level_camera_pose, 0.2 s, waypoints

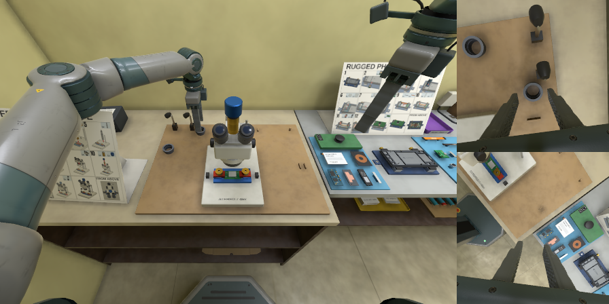R 323 262 332, 0 100 0, 72 0 70, 43. L -127 495 612, 0 100 0, 0 0 100, 61. Base. Head 0 48. Camera 562, 0 74 67, 100 0 0
R581566333500600500572500570043 L468624403500600500500500600061 B500500500 E500500

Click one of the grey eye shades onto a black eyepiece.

L468629403 E499500
